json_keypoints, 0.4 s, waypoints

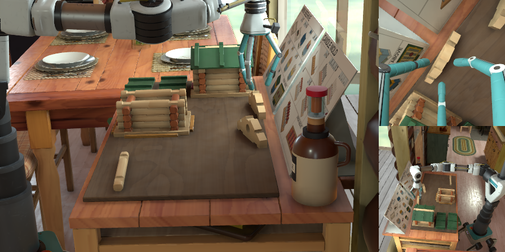R 711 -296 96, -1 0 -100, -96 30 1, 53, tips 0 -33 200, 28 16 200, -28 16 200. Base. Camera -116 -1828 620, 35 87 -35, 92 -39 -4
{"arm": {"points": [711.4, -295.7, 215.6, 745.3, -306.3, 95.4, 675.9, -284.9, 95.8], "thumb": [0.0, -33.1, 200.0], "index": [28.1, 16.4, 199.8], "middle": [-28.3, 16.3, 199.7]}, "base": [0.0, 0.0, 0.000]}

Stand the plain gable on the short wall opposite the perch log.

{"arm": {"points": [709.7, -297.7, 191.8, 740.4, -306.7, 71.8, 679.5, -287.9, 71.8], "thumb": [0.0, -27.6, 198.4], "index": [22.1, 12.8, 198.3], "middle": [-22.8, 13.3, 198.2]}, "base": [-0.1, 0.0, 0.000]}
